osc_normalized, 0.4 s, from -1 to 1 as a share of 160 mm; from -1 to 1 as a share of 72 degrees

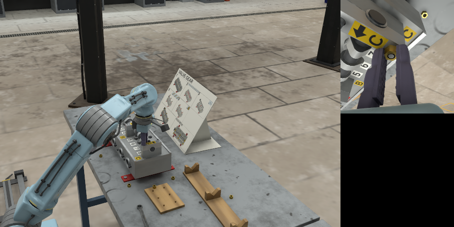R 546 189 182, -1 0 -100, -63 -77 1, 12. Base. Camera 83 -1005 922, 39 81 -43, 90 -43 1

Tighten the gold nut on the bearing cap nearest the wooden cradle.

[0.001, 0.007, -0.001, 0.001, -0.001, -0.161, 0.99, 0.000, 0.000, 0.000]
